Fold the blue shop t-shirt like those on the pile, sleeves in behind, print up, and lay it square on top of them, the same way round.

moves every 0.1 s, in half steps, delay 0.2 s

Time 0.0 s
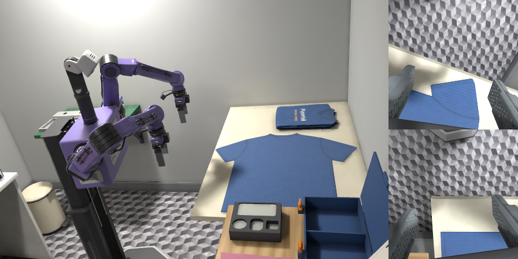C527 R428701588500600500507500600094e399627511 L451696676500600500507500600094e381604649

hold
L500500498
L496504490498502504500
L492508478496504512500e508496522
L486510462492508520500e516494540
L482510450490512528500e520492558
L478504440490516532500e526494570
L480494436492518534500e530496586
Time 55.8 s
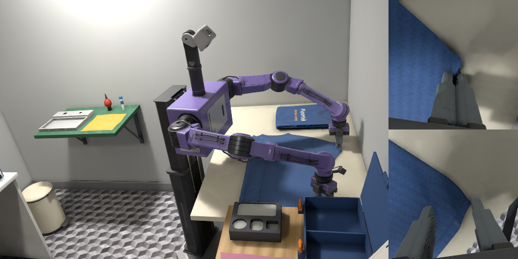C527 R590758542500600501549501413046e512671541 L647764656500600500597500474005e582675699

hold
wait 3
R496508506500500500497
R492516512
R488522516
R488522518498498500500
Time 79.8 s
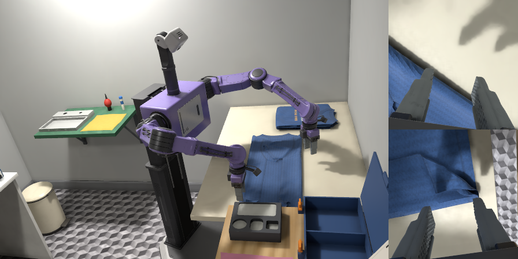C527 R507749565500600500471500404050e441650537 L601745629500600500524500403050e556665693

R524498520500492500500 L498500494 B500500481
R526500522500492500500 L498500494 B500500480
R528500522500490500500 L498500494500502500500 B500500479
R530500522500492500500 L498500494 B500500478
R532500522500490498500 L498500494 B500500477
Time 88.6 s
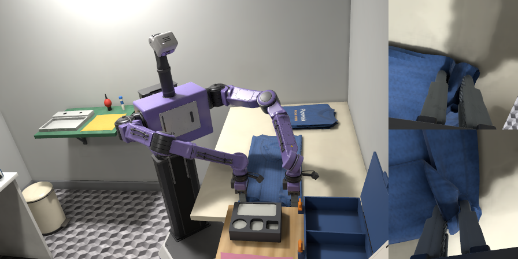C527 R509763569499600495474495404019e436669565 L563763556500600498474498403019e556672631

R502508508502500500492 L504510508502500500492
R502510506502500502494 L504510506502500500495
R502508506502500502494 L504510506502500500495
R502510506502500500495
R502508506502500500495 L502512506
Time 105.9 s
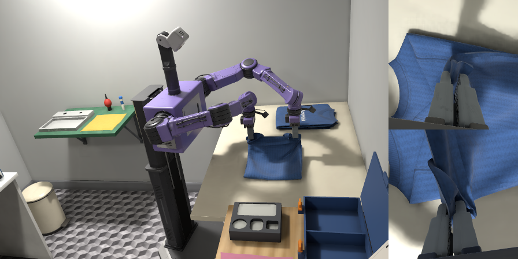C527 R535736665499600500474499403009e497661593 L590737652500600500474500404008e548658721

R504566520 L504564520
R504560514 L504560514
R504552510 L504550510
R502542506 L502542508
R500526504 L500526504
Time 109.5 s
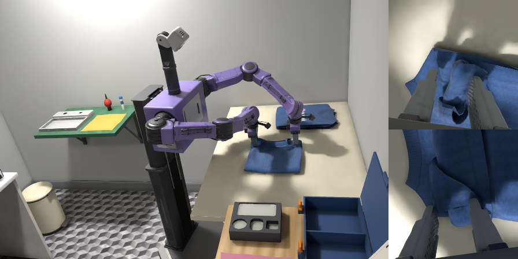C527 R542755689508596528475529408048e498682602 L595755676504599515475515404048e548664727

R498442486494500502500 L494442488492500502500
R500448488494500502500 L496450490494500502500
R500464490 L496464494496500502500
hold
hold
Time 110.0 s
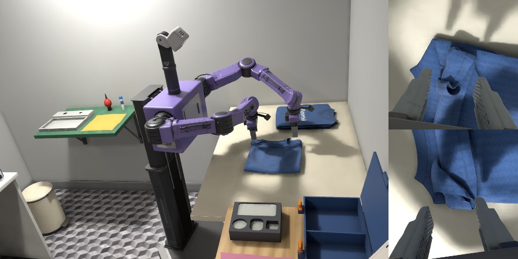C527 R541742685506597524475525407054e498673599 L594742673503600509474509404054e546660732

hold
hold
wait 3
R496502486498500500500 L496502486
R494504472 L492504472
R490506458498500500500 L488506458
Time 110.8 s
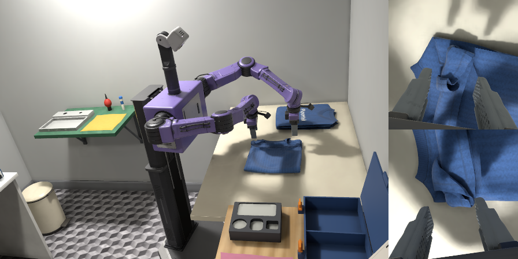C527 R541740685506597524475524406054e499672599 L594740673502600509474509404054e546659732

R490506450498500500500 L484506450
R486506444496500500500 L482508442e510506460
R486508440 L480508438502500500500e510508454
R486510434496500502500 L480510434
R486510428494500502500 L478508428
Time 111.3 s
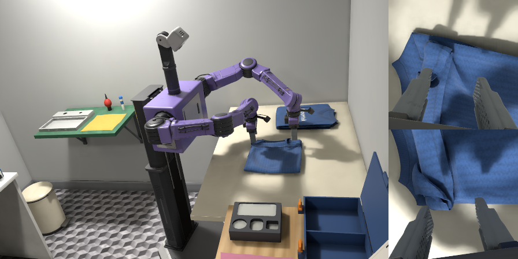C527 R539742675506597522475522406054e498671591 L591742663502600509474509404054e548658726

R484510424494500502500 L476512424
R482510424494500502500 L476510422
R482510424494500502500 L476510422500500498500
R482512424 L476510422
R482512424494500502500 L476512424502500500500e496516434
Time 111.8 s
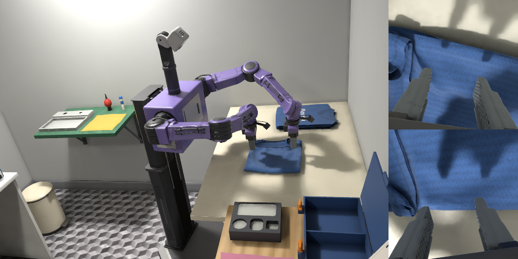C527 R535744658505598518474519405054e495669578 L586744646502599510474510404054e549660712

R484512426 L478512426
R484510430494500502500 L478510430
R486510434 L480510434500500498500
R486508440496500502500 L480508440
R488506446496500500500 L482508446
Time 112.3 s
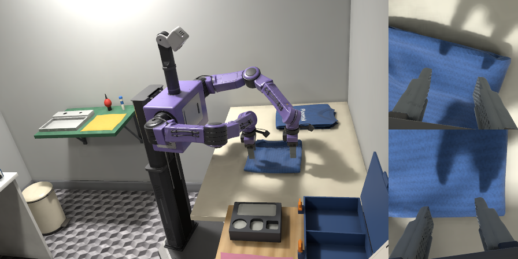C527 R532746643505599515474516405054e490668565 L581746631502599511475511404054e548663697

R488506452496500500500 L486506452
R492506460496500500500 L488504460500500500500
R494504474 L492504474
L496502488
hold
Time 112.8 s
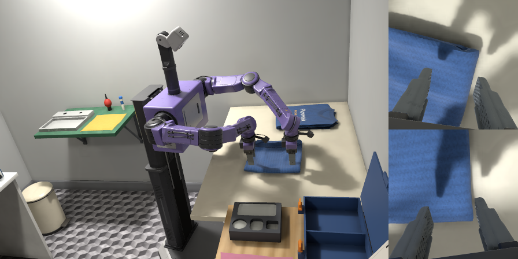C527 R529748631504599512474513404054e484666557 L577748618503599512475512404054e545665686

hold
hold
hold
R498510502 L498510500
R498522504500500502500 L496520502500502500500
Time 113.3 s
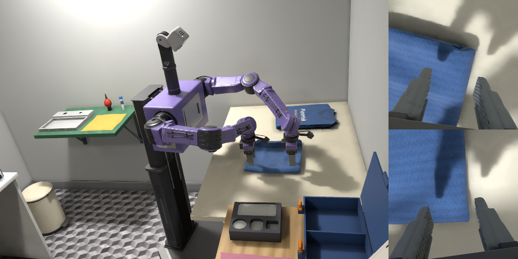C527 R529748630504599511474512404054e484666557 L576748617503599511475512404054e544666684

R496534506500502502500 L492532502e502522500
R496536508 L492536502502504498500
R496536506 L492536502
R496532506 L492532500
R498524504500502500500 L496524502
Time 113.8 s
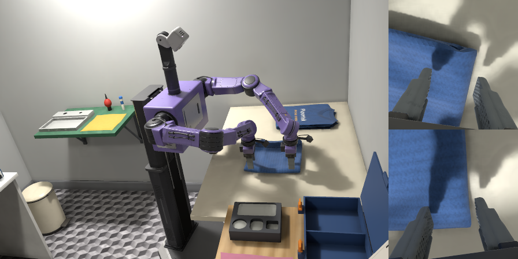C527 R528754631503599511473512404054e485669558 L575754618503599512473513405054e544669684

R500516502 L498518502
R500514500 L500514502
R500516500 L500514500
R500514500 L500514498
R500512500 L500512498
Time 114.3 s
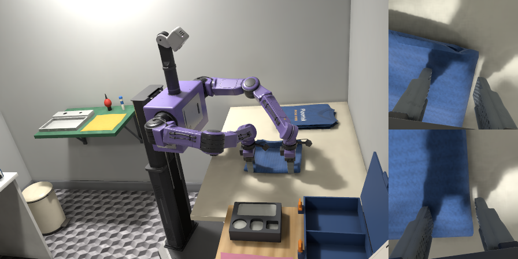C527 R528759632503599511472512405054e486672559 L575759618504599512473513405054e544671683

L500508500
hold
hold
hold
hold
R500502500 L500502500
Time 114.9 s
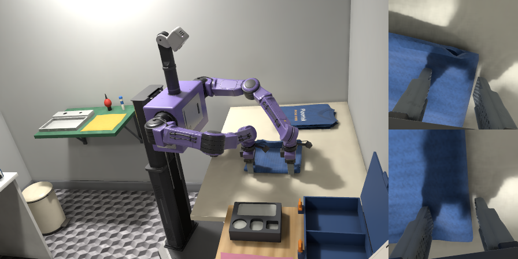C527 R528761632503599511472512405054e486673559 L575761618504599512473513405054e544673682

R500504500
R500506500 L498504500
R500506500
R500506500 L500504500
R500506502
R500506502 L500504500
R500506502
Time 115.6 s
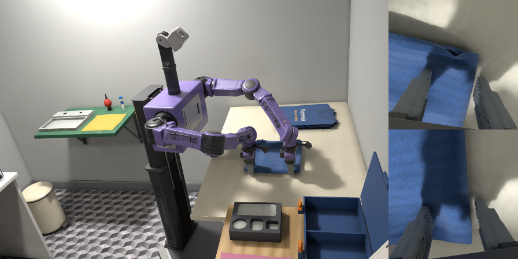C527 R528762631503599511472512405054e486674559 L574762618504599512473513405054e544673682

L500504502
R500504500
L500504502
R500504500
R500504500500500500496 L500504502500500500495
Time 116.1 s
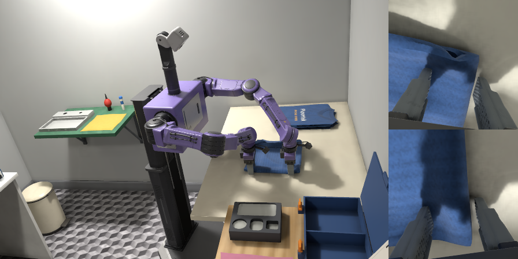C527 R528763632503599512472512405054e486675560 L575762618504599512473513405054e544673682

R502504502 L502504502
R502504504502500500493 L502504504502500500496
R502504504 L502504504
R502504504502500500495 L502504506504500500496
R502504506502500500500 L502504506
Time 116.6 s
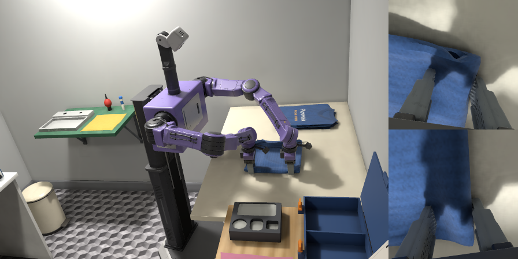C527 R528763632504599512473513405046e486675560 L575763619504599513473513405046e544674682

R502504506504500500496 L502504506504500500495
R502504506 L502504506
R502504504504500500496 L502506508504500498495
R502504506504500498500 L502504508504500498500
R502504504504500498495 L502504506506500498495
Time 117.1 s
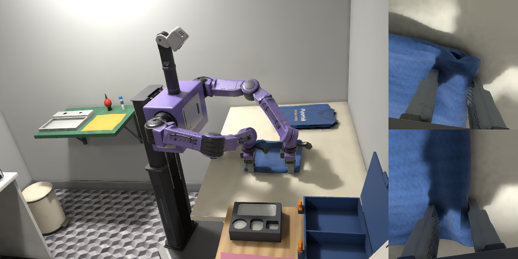C527 R528763633504599515473516405038e486676559 L575763620504599515473516405038e543674682

R502504506506500498500 L502504506506500500500
R502504504506500500495 L502506506506500500495
R502504506506500500500 L504504506506500498500
R502504506506500498495 L504504506508500498495
R502504506508500498500 L504504508510500498500
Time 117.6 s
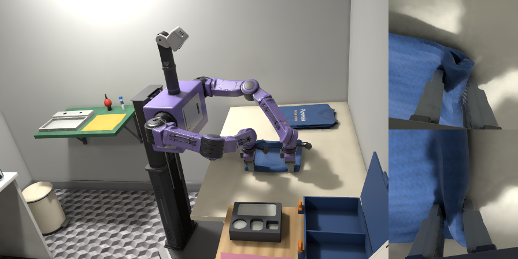C527 R528763635505598519473520406027e485677558 L575763621506598519473520406027e543674680

R502506506510500498494 L502506508510500498494
R502504506512500498500 L504504506510500498500
R500504506510500498491 L502504506510500498490
R500504506506500498491 L504504506506500498490
R502504504502500500493 L504506506502500498493
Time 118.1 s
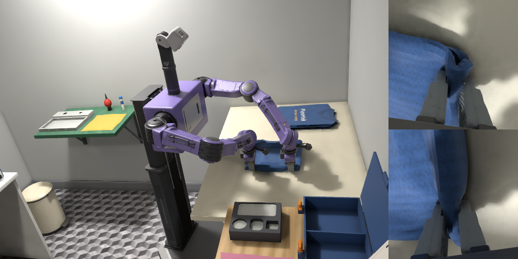C527 R529763636507597525473526407019e483679556 L576763622507597525474526407019e541674678

R502504502500500500493 L502504504500500500494
R502506502500500502494 L502506504500500500495
R500508500500500502494 L502506502500500500495
R500506500500500502495 L502506502500500500495
L502506502500500500495
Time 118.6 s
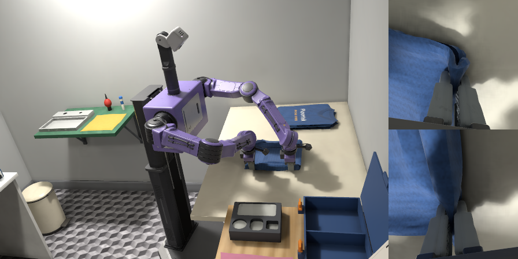C527 R529763637508596528474529408010e482680555 L576763623508596528474529408009e541674677

L502506502500500500495
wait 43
R502496500498500500500 L504496502500502502500
R502486500496502500500 L504484504498502504500
R502474502494502500500 L504472506496502504500
R502466504 L502466506
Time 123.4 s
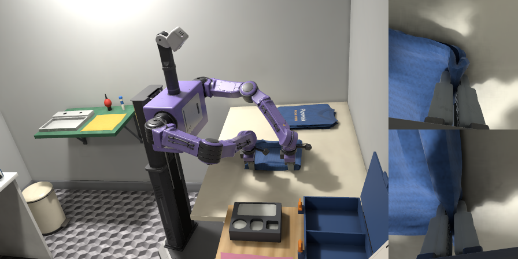C527 R529762637508596528474529408010e482680555 L576762623509596528473530408009e541674677

R500458506496500500500 L502458506496500502500
R500454508496500502500 L502452506496500500500
R502448508494500502500 L502446508494500502500
R502444510494500502500 L502444510494500502500
R502438512494500502500 L504438512494500502500
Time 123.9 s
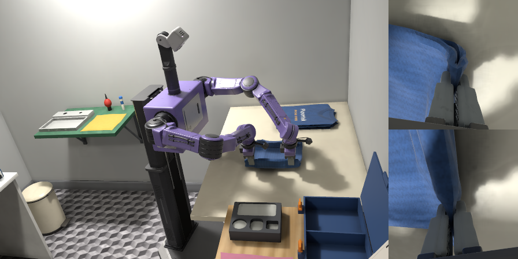C527 R529755637508597525473526407010e483675556 L576754624507596525472526408008e543668681

R502436514494500502500 L504436512494500502500e508464534
R502432514494500502500 L504432512494500502500e508468536
R502430514492500502500 L504430514494500502500
R504426516492500502500 L504426516494500502500
R504426518492500502500 L504424516494500502500
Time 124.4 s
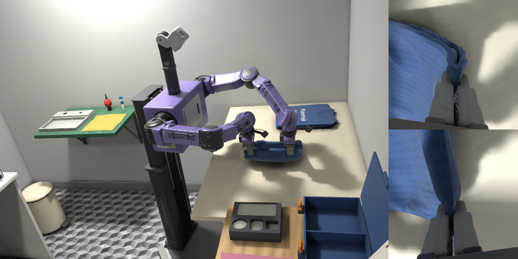C527 R530741640507598520472521406010e485666559 L577741626506598520472521407008e545659689

R504424520494500502500 L504424518494500502500
R504422518494500502500 L504422518492500502500
R504422520492500504500 L504422518492498504500
R504422520492500504500 L506422518492500504500e496470536
R504422520492500502500 L506422520494500502500e496474534
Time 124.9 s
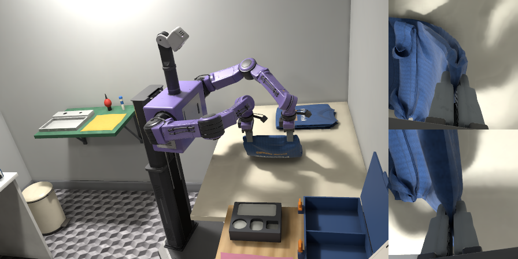C527 R531726643505599515472516405010e487656564 L578726630505599516471517406008e545649697

R504422520492500502500 L506424520494500502500
R504426520492500502500 L504424520494500502500
R502428520492500502500 L504426518492500502500
R504430520494500502500 L506430518492500502500
R504432520494500502500 L506434518494500502500
